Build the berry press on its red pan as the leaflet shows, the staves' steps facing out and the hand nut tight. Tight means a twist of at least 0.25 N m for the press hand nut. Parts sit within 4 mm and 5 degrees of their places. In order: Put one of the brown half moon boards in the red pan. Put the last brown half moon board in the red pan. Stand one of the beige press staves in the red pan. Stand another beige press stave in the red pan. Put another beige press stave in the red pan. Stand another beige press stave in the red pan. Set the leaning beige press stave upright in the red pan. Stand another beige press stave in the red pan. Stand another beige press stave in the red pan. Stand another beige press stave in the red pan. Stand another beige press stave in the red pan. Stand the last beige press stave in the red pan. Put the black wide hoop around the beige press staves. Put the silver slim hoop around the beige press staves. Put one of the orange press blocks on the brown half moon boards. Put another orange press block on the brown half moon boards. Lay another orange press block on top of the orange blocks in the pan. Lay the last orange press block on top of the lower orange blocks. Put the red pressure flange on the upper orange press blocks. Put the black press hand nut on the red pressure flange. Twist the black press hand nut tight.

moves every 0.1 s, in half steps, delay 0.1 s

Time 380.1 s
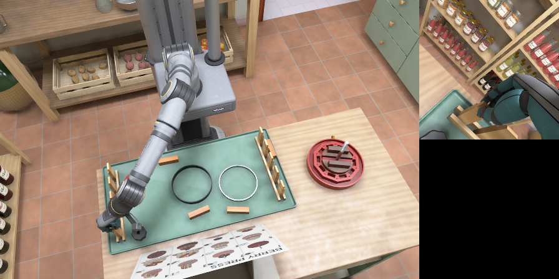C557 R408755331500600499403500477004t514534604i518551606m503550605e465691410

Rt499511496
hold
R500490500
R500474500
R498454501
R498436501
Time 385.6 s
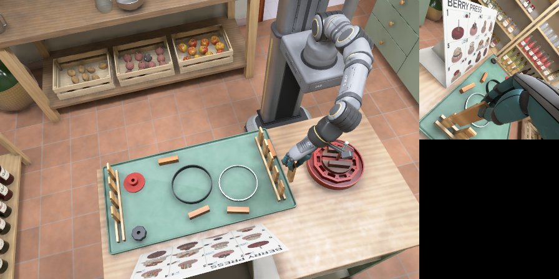C557 R550721364500600499403500476004t513534604i518550606m503550606e601682447

R565512557501518502500
R580526570501524504500
R588536578501526504500
R591542581503528503500
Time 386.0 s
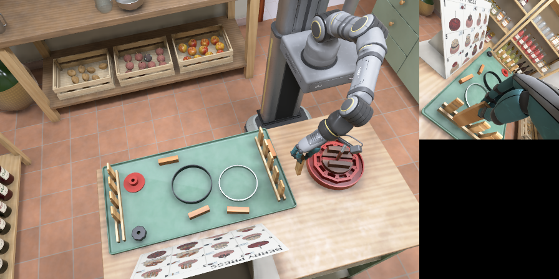C557 R559722372499600499401499485004t513534604i518550606m503550606e612676453

R590546579503528503500
R587548576503528503500
R581550572503526503500
R565554559503520503500
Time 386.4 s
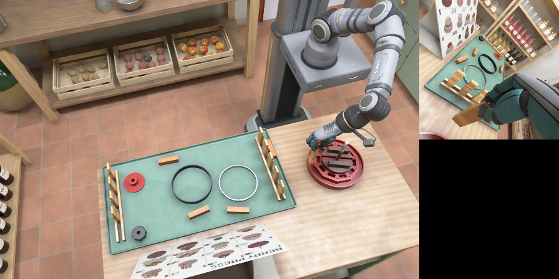C557 R574730385497600500400497500004t513534604i518550606m503550606e625671461

R549558543503514503500
R529556525503510501500
R515550511
R508532503
